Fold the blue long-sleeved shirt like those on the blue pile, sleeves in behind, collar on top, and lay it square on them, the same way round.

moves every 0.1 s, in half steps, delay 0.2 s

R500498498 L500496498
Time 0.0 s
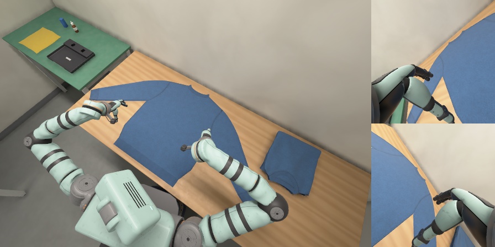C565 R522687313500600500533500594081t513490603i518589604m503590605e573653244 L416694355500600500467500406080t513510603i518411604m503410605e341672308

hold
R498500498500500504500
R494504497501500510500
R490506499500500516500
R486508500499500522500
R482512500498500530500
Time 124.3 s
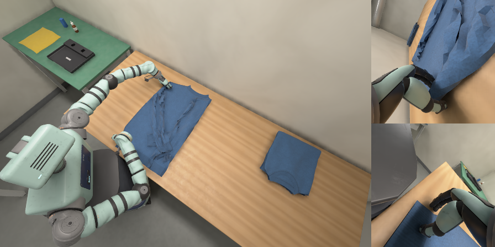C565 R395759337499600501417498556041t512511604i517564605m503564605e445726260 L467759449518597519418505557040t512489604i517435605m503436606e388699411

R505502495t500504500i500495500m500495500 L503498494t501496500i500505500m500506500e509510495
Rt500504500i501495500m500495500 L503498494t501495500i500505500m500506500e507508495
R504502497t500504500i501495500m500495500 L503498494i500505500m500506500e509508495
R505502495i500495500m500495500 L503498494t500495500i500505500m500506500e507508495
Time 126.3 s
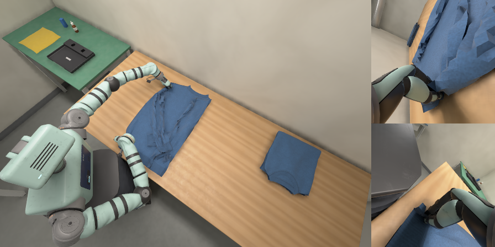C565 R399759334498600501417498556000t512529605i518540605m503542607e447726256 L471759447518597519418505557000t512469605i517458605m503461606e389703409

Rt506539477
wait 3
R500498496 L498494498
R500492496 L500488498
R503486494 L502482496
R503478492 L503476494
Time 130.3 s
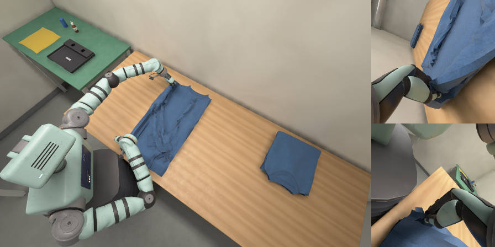C565 R405746329496600503417495556000t512530605i518540605m504542607e455718250 L479745443518596522417503556000t513468604i518458605m503462605e391695410

R527492477509498511500 L529486473510498501500
R529494475509500511500e495526461 L529490473510498501500
R531496476508500513500 L529494475510498501500
R529500475506500513500 L529498475508498499500
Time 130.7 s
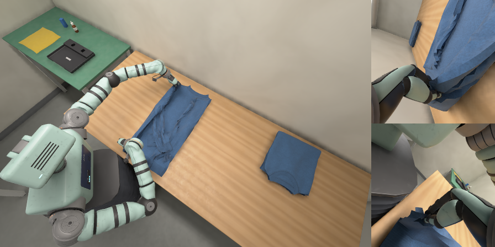C565 R411743324488599508418486555000t512530605i518540605m504542607e456721243 L485741438517594530416498555000t513468604i518458605m503462605e393693410

R529506477507500511500 L527504475508498499500
R529512477507500511500 L527510475510498499500
R527518477507500511500 L525516477510498499500
R527520479507500509500 L525518477510498497500
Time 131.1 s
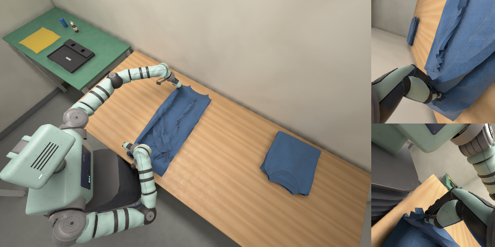C565 R417743320480597513420476554000t512530605i518540605m504542607e455726234 L491741434517592536416494553000t513468604i518458605m503462605e398693407

R525520481507500509500 L523518479510498497500e526506485
R520524482507500509500 L519522480508498499500
R518526484505500507500 L516524482506498499500
R516526486503500506500 L514524484506498499500
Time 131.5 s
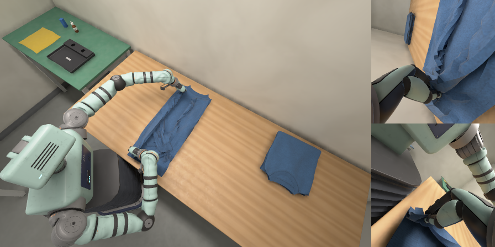C565 R424748316471594519422465552000t512530605i518540605m504542608e452731227 L498746429517588544415491551000t513467604i518458605m503462605e402694405

R514524488503500506500 L512520487506498501500
R509520491503500504500 L507516489504500500500
R505514493 L503510492504500498500
R500506496 L501504494
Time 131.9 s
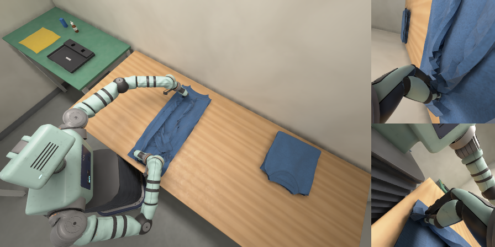C565 R428754313466591523424459551000t512530605i518541605m504542608e449735224 L502752427516586548414488550000t513467604i518458605m503462605e406697402

R498500498500500500500
hold
hold
hold
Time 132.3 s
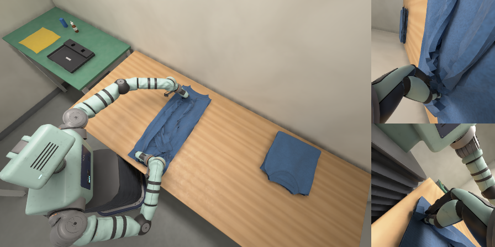C565 R429756313465591523425458551000t512530605i518541605m504542608e448736223 L503754426516586549414488549000t513467604i518458605m503462605e407698401

L498496496
L500496496
R500498496 L503496494
R500500496 L505498493
R500500496 L505498491500500500500
R500500496 L505498491
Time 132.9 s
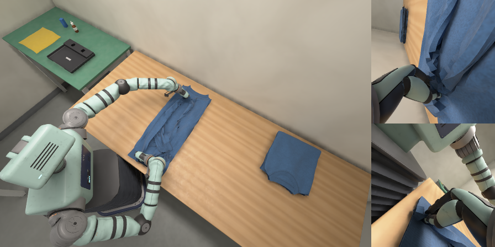C565 R429756313465591523425458551000t512530605i518541605m504542608e448736223 L504754426516586549414488549000t513467604i518458605m503462605e408698401

L505498491
R498500498 L505498493
L503498494
L501498494
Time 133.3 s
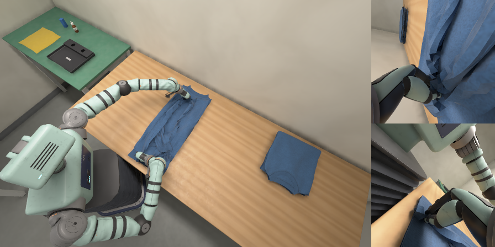C565 R429757312465591523425458551000t512530605i518541605m504542608e448736223 L505755424516586549414488549000t513467604i518458605m503462605e409698399

R500498496
hold
R498498498
hold
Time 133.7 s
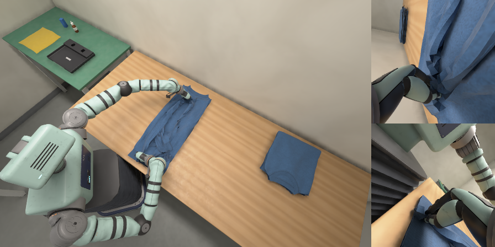C565 R430757312465591523425458551000t512530605i518540605m504542608e447736223 L506756424516586549414488549000t513467604i518458605m503462605e410699398

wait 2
R500498496t505534481i496478487m501486491 L500494496t504468481i497522487m501509493
Rt503517493i499496498m500500496 L501494494t502486493i499505496m500496498
R503496494t501494499i500515501m500516498 L503494492t500509500i500486500m500480502
R505494493t501485500i500520501m500519499 L503494494t500519501i499482501m500479501
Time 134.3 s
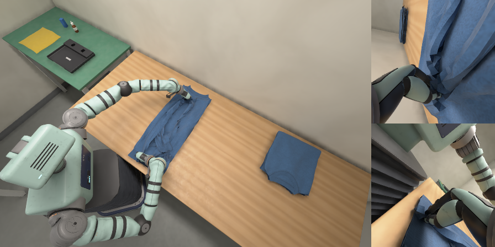C565 R430757312465591523425458551000t512530605i518541605m503542607e447736223 L506755424516586549414488549000t513467604i518458605m504462605e411699398

R505494495t501481501i499521500m500517499 L503494494t500522501i499478500m500481500
R505494495t500486501i499514499m500511500 L503492492t500514500i500487499m500489499
R505494495t500495500i500505499m500505500 L503492492t500505500i500495500
R503494494 L503492492
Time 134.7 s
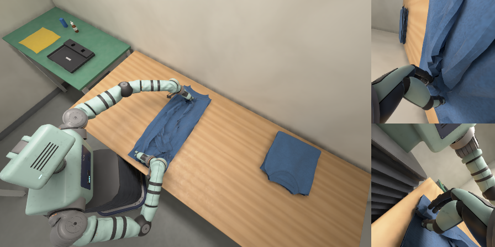C565 R431757311465591523425458551031t513517605i518561606m503561605e448736222 L508755423516586549414488549032t513484605i517438606m503440605e412699397

R503494492 L503494492t500499500i500501500
R505494493 L503494492
R505494495 L503492492
R505492495 L503490492
